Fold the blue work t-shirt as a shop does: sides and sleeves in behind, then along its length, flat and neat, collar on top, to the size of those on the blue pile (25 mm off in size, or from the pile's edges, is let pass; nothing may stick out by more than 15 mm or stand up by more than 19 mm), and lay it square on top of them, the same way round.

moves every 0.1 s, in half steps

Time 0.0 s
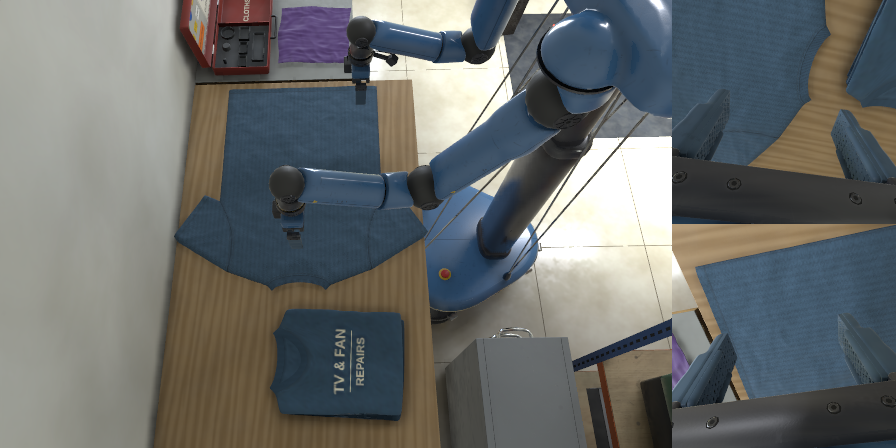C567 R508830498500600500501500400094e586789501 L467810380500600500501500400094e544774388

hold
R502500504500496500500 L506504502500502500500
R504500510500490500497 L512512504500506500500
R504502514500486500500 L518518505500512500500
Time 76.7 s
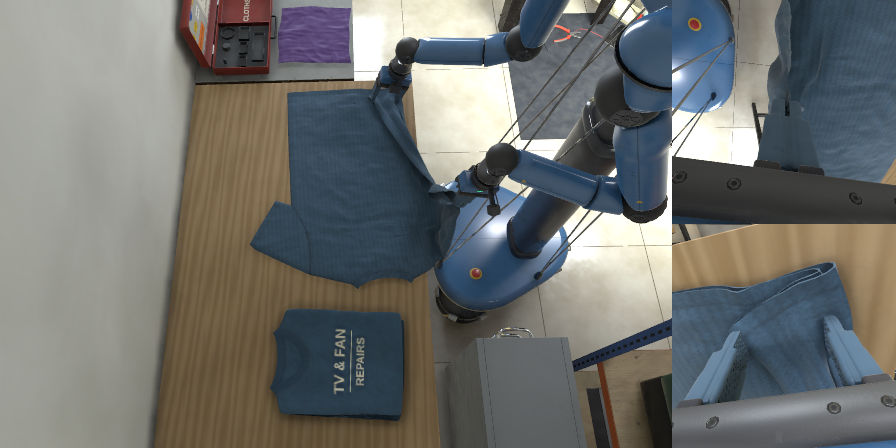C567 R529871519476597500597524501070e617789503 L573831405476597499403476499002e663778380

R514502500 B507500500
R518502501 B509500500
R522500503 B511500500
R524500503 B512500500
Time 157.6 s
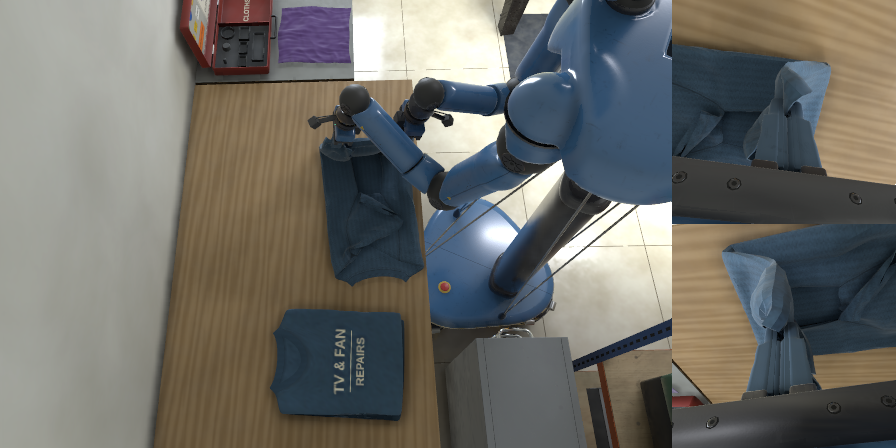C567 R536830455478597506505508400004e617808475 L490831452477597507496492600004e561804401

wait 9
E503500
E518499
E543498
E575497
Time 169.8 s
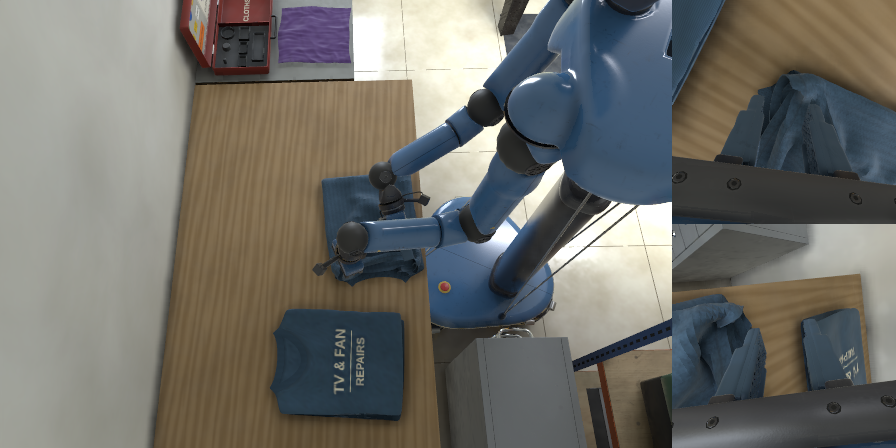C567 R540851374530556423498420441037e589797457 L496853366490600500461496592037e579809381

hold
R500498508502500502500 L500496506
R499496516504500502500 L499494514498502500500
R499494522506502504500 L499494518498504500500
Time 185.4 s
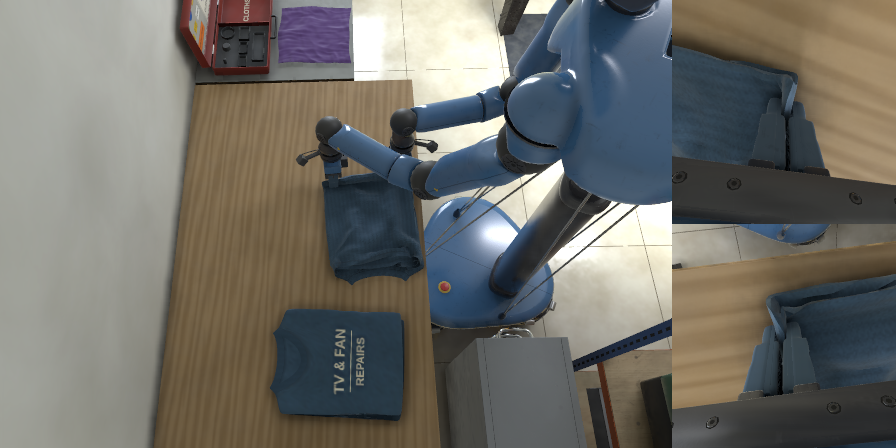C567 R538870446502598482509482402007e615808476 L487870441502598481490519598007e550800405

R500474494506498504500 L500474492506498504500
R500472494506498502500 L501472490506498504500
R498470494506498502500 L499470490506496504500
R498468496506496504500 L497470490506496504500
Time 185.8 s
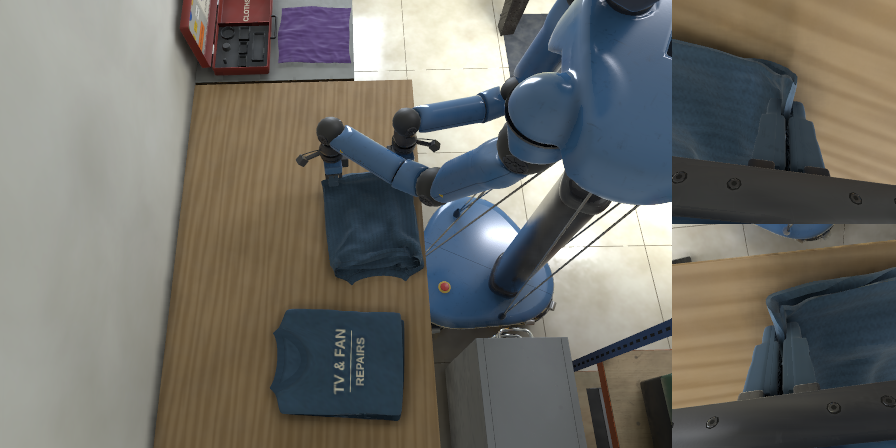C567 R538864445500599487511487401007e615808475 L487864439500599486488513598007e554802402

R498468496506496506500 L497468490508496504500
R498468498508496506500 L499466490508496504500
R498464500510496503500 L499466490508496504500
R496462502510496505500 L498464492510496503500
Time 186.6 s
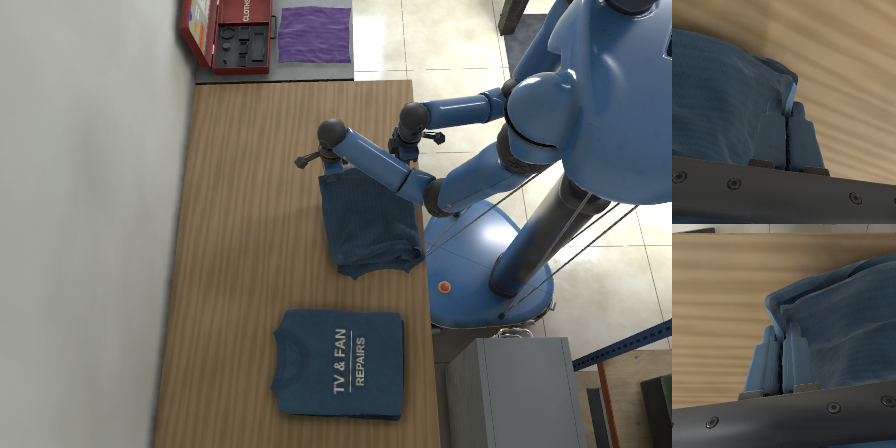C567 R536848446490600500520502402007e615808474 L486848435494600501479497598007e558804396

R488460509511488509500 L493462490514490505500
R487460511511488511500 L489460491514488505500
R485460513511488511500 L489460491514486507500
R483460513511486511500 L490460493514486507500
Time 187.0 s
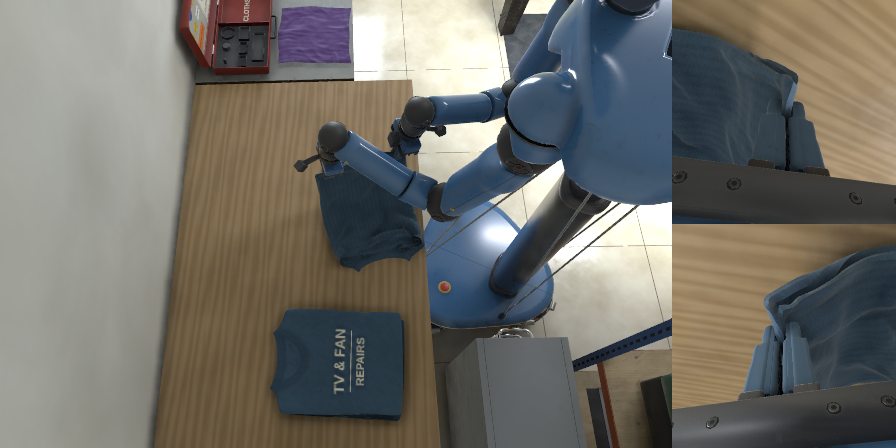C567 R533839448482598506528511405007e614807473 L484839433488599512471485595007e560805393

R481458513511484513500 L490460493514486507500
R481458515513484513500 L490458493514486507500
R481458515513486513500 L489458491517486509500
R483458513513486513500 L489458491517486509500
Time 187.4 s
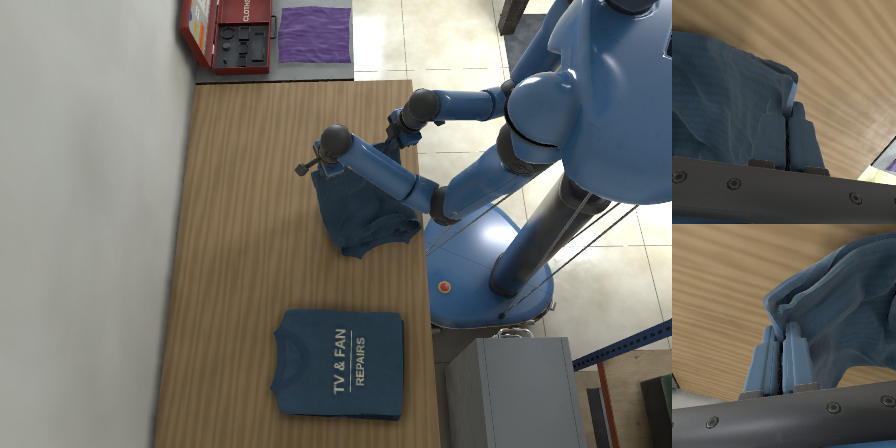C567 R529830451471595512537523410007e613807472 L482830431481596522463473589007e561806391

R483458511513486511500 L490458493517488509500
R483458511513486509500 L490458495517488509500
R483458511515488509500 L492460494517488509500
R485458511515490509500 L494460496517490509500
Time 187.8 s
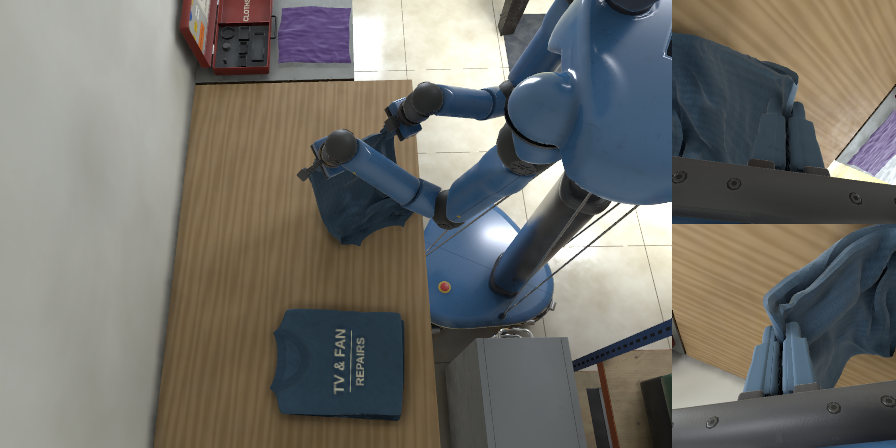C567 R525821454463591518544534417007e611807471 L480821430472591531457459580007e562806389

R487458511515492509500 L494458496517492509500
R487458511517492509500 L492458496517492509500
R487458511517492509500 L494460496517492509500
R486460509517492509500 L494460496517492509500
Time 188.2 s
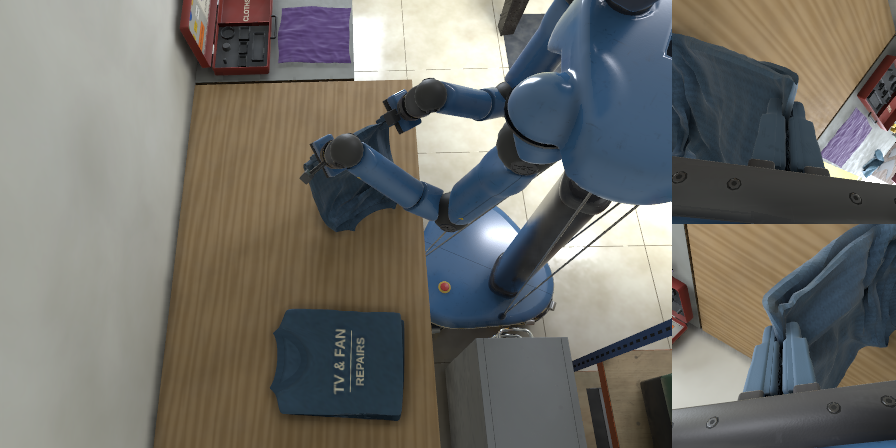C567 R522813456456586525546545424007e608806469 L478813429465585539455448573007e563807387

R486460509517492509500 L494460498517492509500
R487460511517492509500 L494460498517492509500
R487460511517494509500 L494460498517494509500
R488462509517494511500 L494462500517496511500
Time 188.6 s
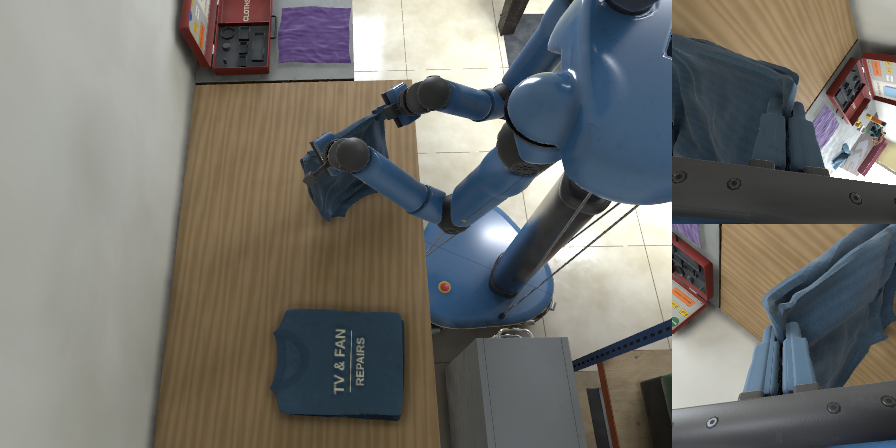C567 R518803458448579533547558434007e606805467 L477803429456576548456435562007e564807386

R488464509517494511500 L494464500517494511500
R488464509517496509500 L496464500517494509500
R488464509517496509500 L496464500517496509500
R490466509517496509500 L496466500515496509500
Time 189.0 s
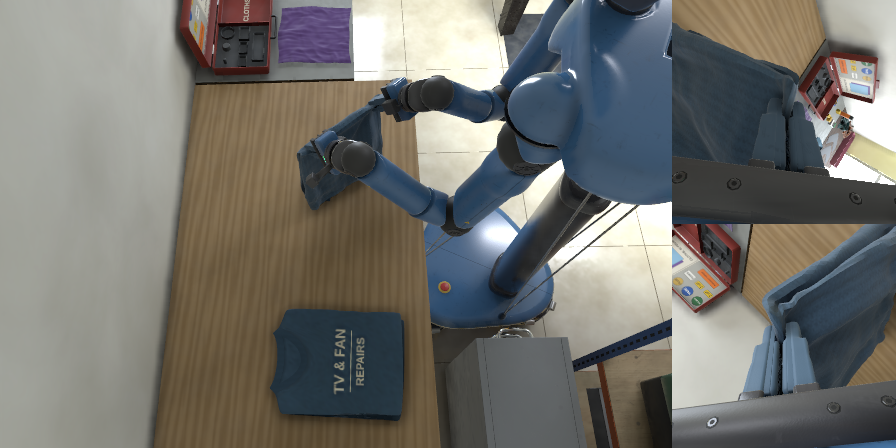C567 R516796460442571539545568442007e604804466 L476796429450567554458426553007e566807385

R490466509517498509500 L496468500515496509500
R490468509515498509500 L496468502515498511500
R492470508515498509500 L496468500515498509500
R492470508515500509500 L496470500515498509500
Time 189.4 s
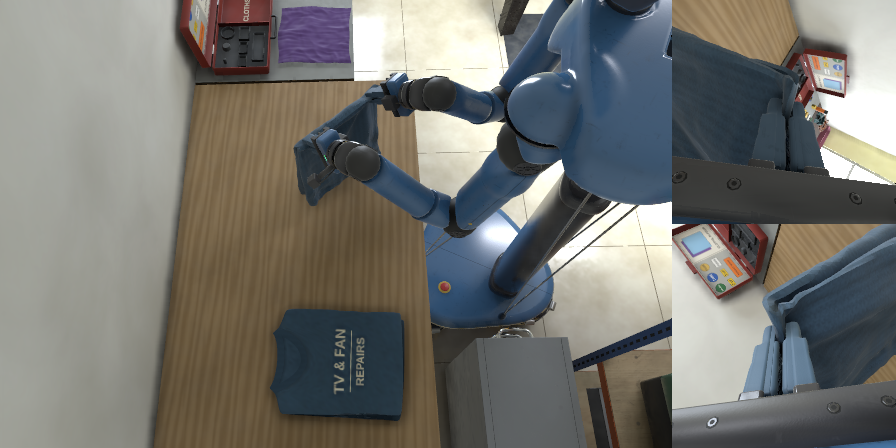C567 R514788462436561547541578453007e604804465 L475788429443556561463417542007e568808384

R492472506515500509500 L496472502513498509500
R492474504514500507500 L498474502511498509500
R494476504512500507500 L498476502510500507500
R494478506510500507500 L498478500510500507500
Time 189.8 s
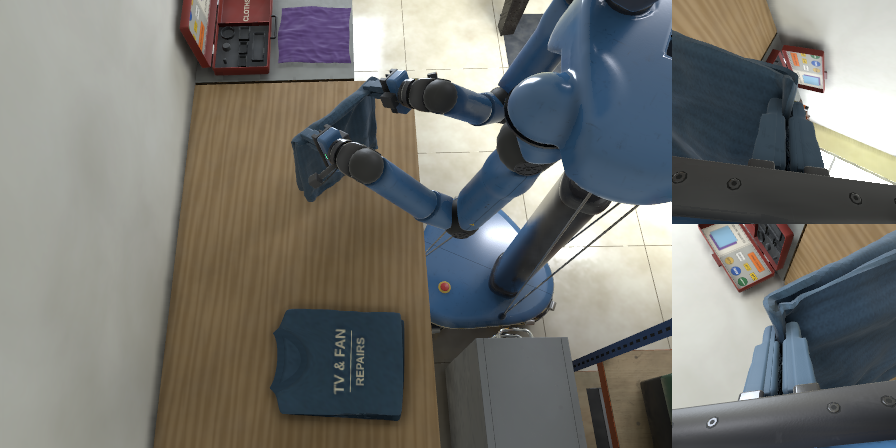C567 R512783463434554552537584460007e603804464 L474783429440548564468412535007e569808384

R496480506510502507500 L498480502510500507500
R496480504510502507500 L498482502510500507500
R496484504508502506500 L498482502508500506500
R498488504506502504500 L498484502506500506500
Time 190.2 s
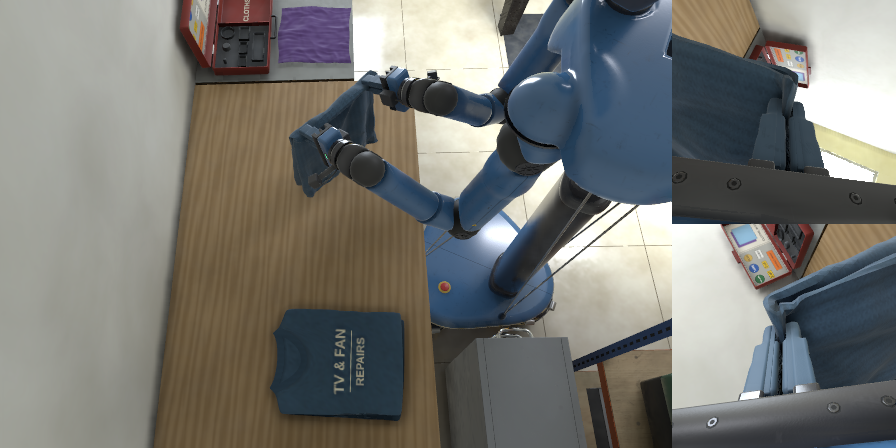C567 R511778464431546556532589466007e603803463 L473779430438540567472408529007e570808383

R498492502504500502500 L498490500504500504500
hold
hold
hold
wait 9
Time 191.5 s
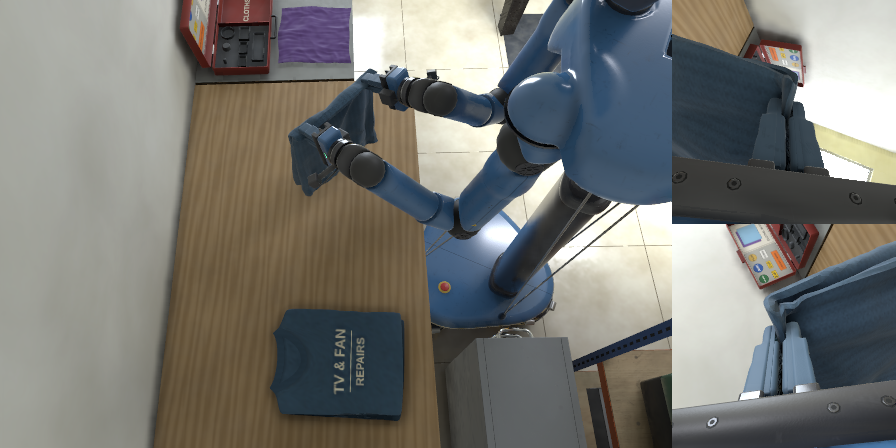C567 R511777465431544557531589468007e603803463 L473777430437537568474407527007e570808383

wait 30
B501500500
B506499500
B514498500
B523497500
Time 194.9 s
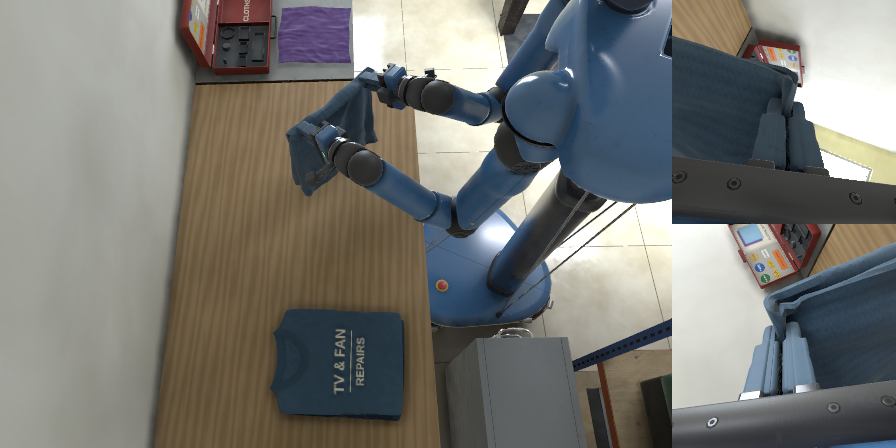C567 R508777466431544557530590468007e600803464 L471777431437537568474407527007e568808385

B529496500
B531495500
B530496500
B526497500
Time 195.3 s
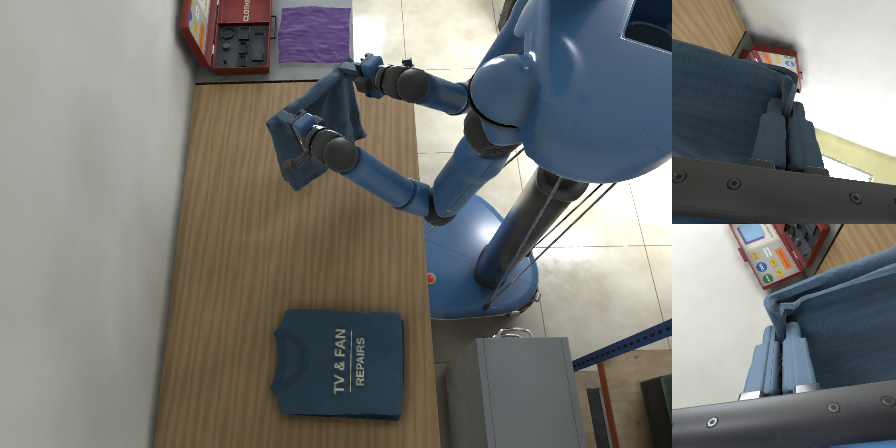C567 R495778475431545557531589467007e589803472 L457778440437538568474407527007e556808392

B520497500
R508496494502500502500 B511498500
R508496496 B503500501
B499500506
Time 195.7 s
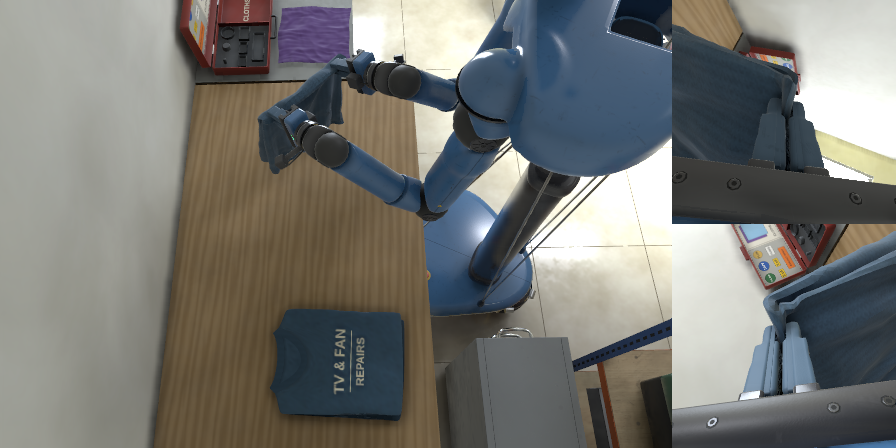C567 R492778477431544557531590468007e584803475 L454778442437538568474407527007e551808395

B499500514
B500500523
B500500532
B500500540
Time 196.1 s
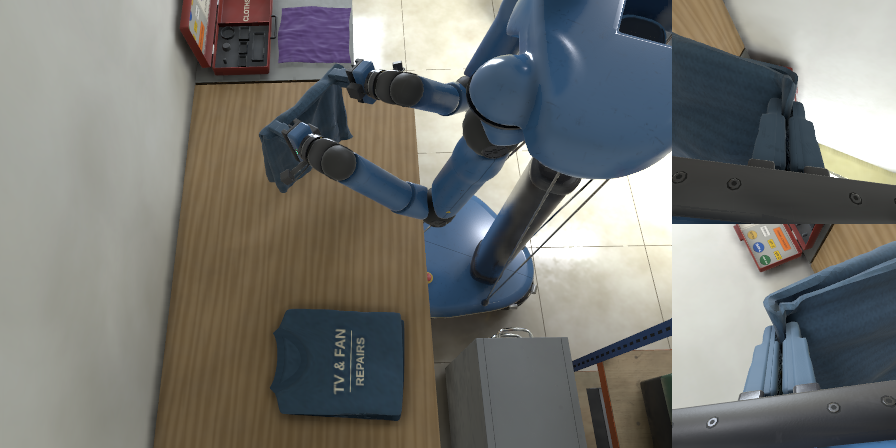C567 R489777467426544551533590471007e582803473 L455777429431537562472407525007e555808392

B501500546
B501500553
B500500560
B499500565
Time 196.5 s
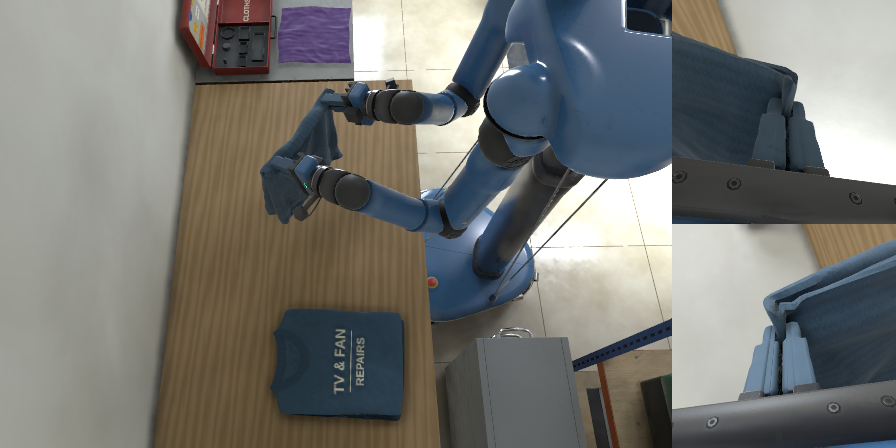C567 R485777447419544538538590477007e576803469 L458777403422537550468407520007e562808384

B500500569
B500500573
B500500577
B500500579
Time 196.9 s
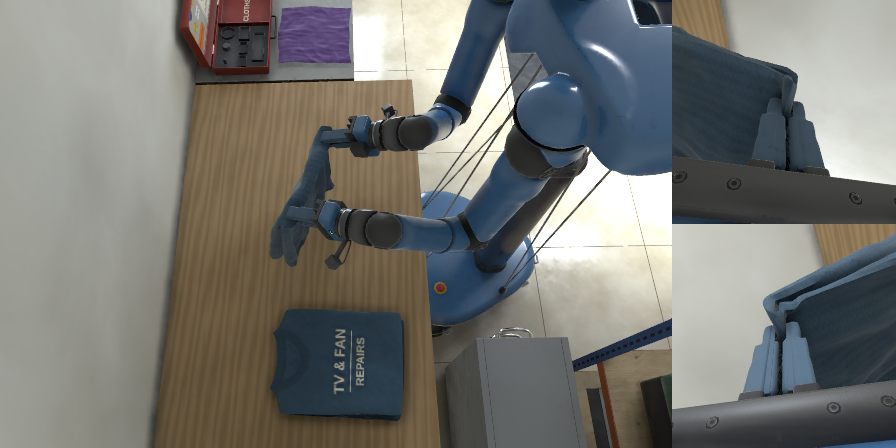C567 R485777422413544521541590485007e569803461 L467777374413537533465407513007e574808375

B500500580
B500500580
B500500580
B500500579
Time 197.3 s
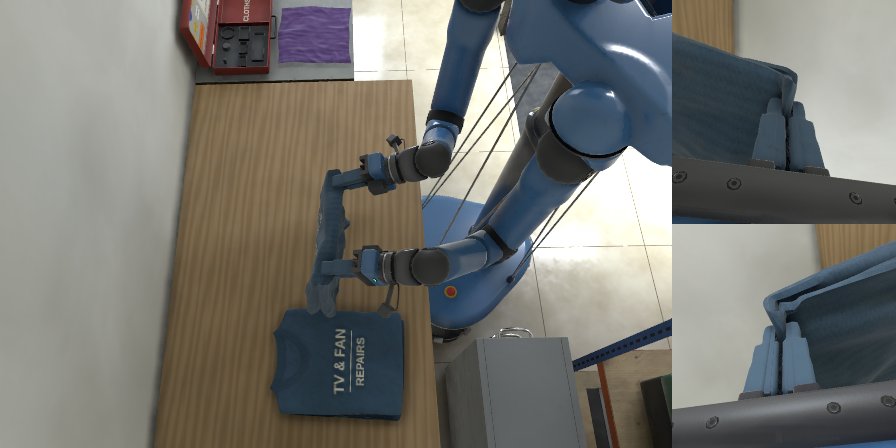C567 R493777389410544496544590497007e563803451 L489777338408537508463407503007e590808369

B500500576
B500500572
B500500568
B500500564
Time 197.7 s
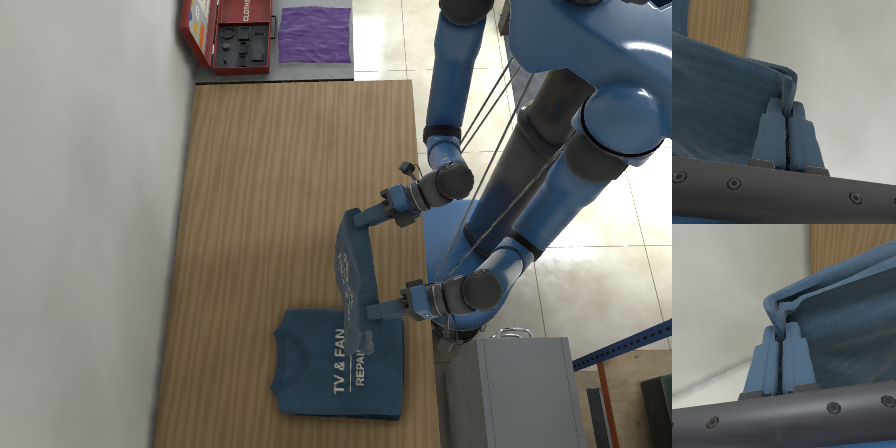C567 R506777365413544477544590506007e560803441 L513777314408537488463407494007e605808367

B500500558
B500500551
B500500545
B500500538
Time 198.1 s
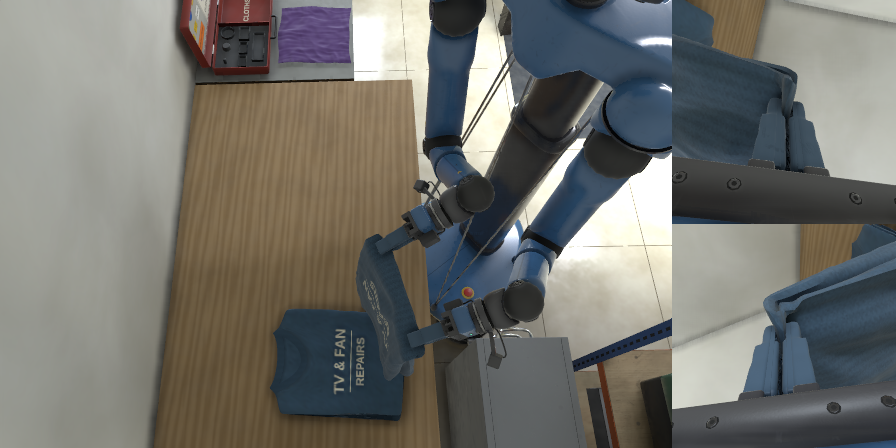C567 R518777351418544464542590513007e560803433 L533777301411537474465407489007e616808368

B500500529
B500500521
B500500513
hold
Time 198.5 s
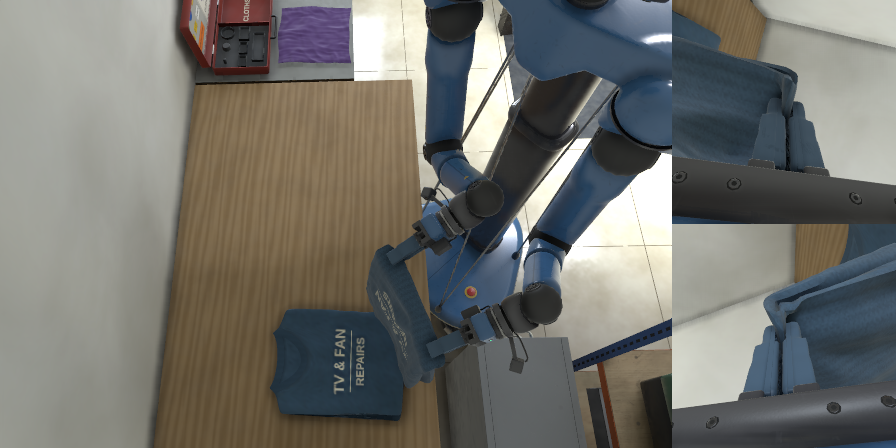C567 R522777346420544459541590515007e560803430 L540777297413537468465407487007e621808369

hold
hold
hold
hold
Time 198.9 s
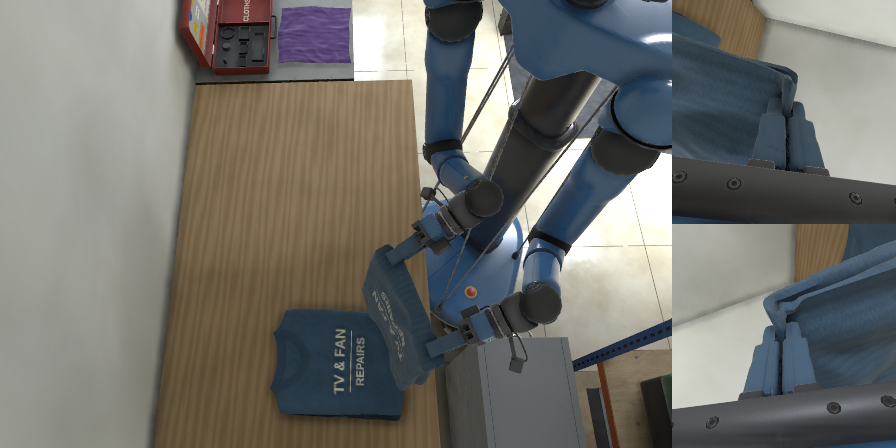C567 R522777346420544459541590515007e560803430 L540777298413537469465407487007e621808369

hold
hold
hold
hold
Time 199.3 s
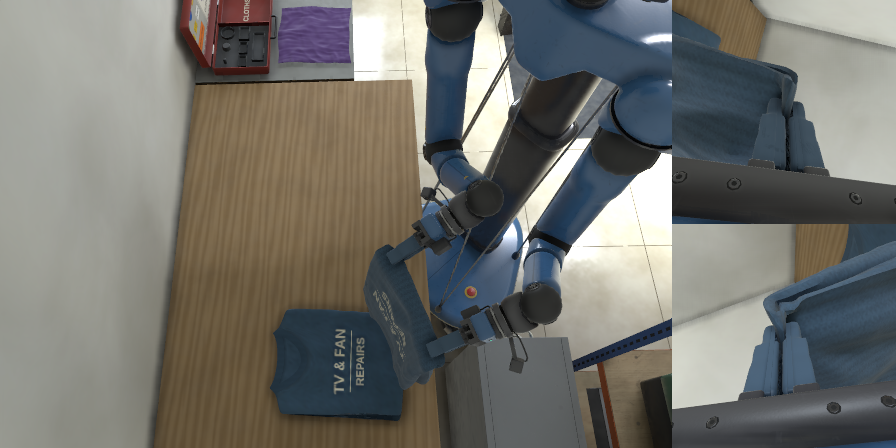C567 R522777346420544459541590515007e560803430 L540777298413537469465407487007e621808369

hold
hold
hold
hold
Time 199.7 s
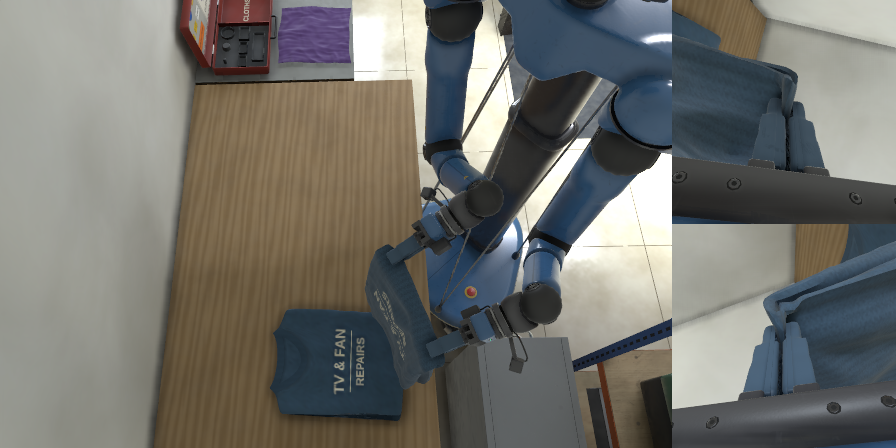C567 R522777346420544459541590515007e560803430 L540777298413537469465407487007e621808369

hold
hold
hold
hold
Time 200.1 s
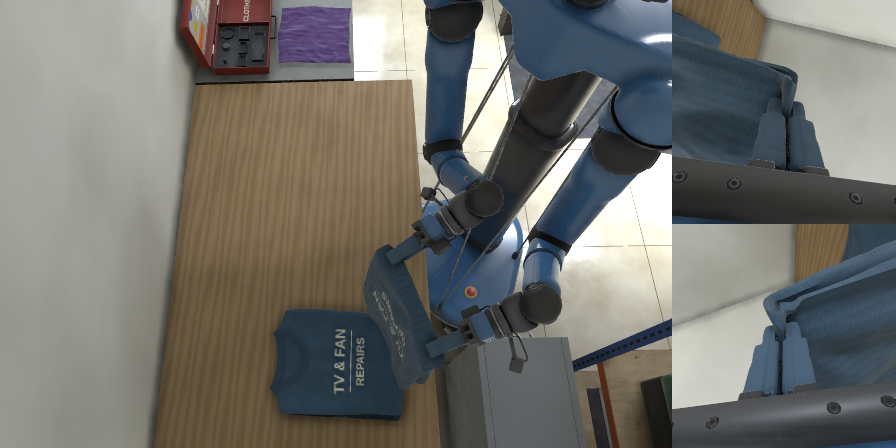C567 R522777346420544459541590515007e560803430 L540777298413537469465407487007e621808369

hold
hold
hold
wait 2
R497500499 L496498500
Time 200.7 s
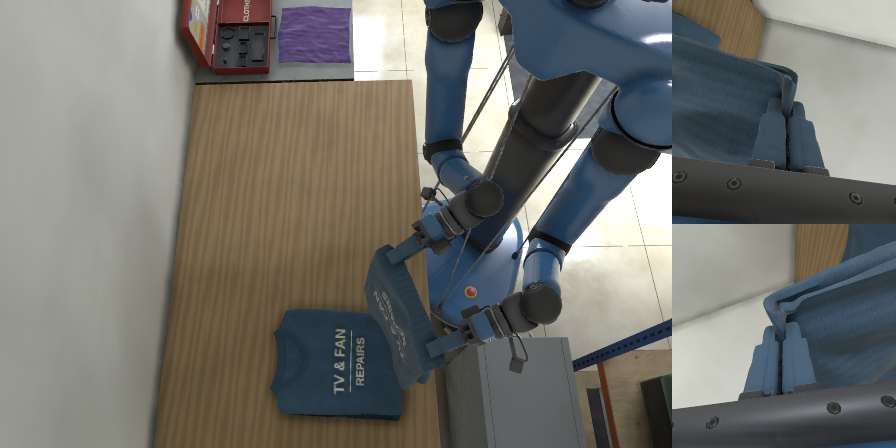C567 R522777346420544459541590515007e560803430 L540777298413537469465407487007e621808369

R493498499 L490498498
R488498499498500501500 L485498496498502501500
R486498498498502501500 L482498495
R480498496501504502500 L477498494500502500500
